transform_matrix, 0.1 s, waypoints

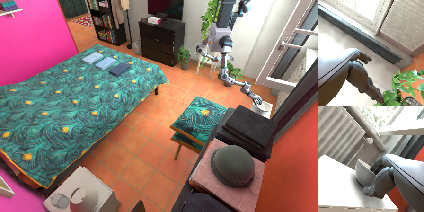R 454 -613 213, 39 -55 -74, 44 -59 68, 40, tips 15 18 125, 23 74 125, 5 73 125, -13 75 121, -37 89 109. L 332 254 233, 58 39 -71, -78 5 -62, 96, tips 15 12 123, 26 -105 124, 5 -106 125, -16 -106 122, -40 -102 103. Base. Camera -596 -1952 1531, -5 69 -73, 100 6 -1
right matrix: 0.807 0.443 0.390 0.454 0.590 -0.589 -0.552 -0.613 -0.015 0.676 -0.737 0.213; gripper: 0.040; thumb: 0.015 0.018 0.125; index: 0.023 0.074 0.125; middle: 0.005 0.073 0.125; ring: -0.013 0.075 0.121; little: -0.037 0.089 0.109
left matrix: 0.205 -0.785 0.585 0.332 -0.917 0.053 0.394 0.254 -0.341 -0.617 -0.709 0.233; gripper: 0.096; thumb: 0.015 0.012 0.123; index: 0.026 -0.105 0.124; middle: 0.005 -0.106 0.125; ring: -0.016 -0.106 0.122; little: -0.040 -0.102 0.103
base: 0.000 0.000 0.000

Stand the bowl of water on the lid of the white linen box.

right matrix: 0.807 0.439 0.394 0.454 0.590 -0.583 -0.559 -0.613 -0.016 0.683 -0.730 0.214; gripper: 0.041; thumb: 0.015 0.019 0.125; index: 0.023 0.075 0.126; middle: 0.005 0.074 0.125; ring: -0.013 0.074 0.121; little: -0.037 0.087 0.109
left matrix: 0.205 -0.785 0.584 0.332 -0.917 0.053 0.394 0.254 -0.341 -0.617 -0.709 0.233
